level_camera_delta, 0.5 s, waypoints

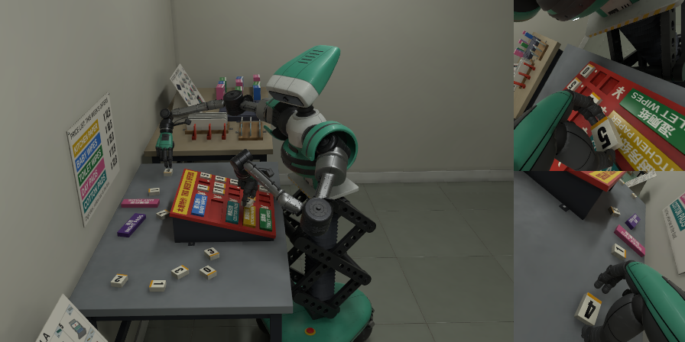R -424 909 2164, -1 100 0, 0 0 -100, 57, tips 15 11 124, 24 83 125, 6 83 125, -10 40 66, -21 39 59. L -50 860 1674, -18 98 0, -33 -6 -94, 41, tips 15 -18 124, 24 -74 125, 6 -74 126, -10 -43 56, -22 -42 51. Base. Camera 967, -1 41 91, 100 2 0

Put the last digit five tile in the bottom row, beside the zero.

R500500500500500500501t500500500i500500500m500500500r500500500l500501499 L547512602481590505484t501488498i499506499m500506499r500500500l500500500 B500500500
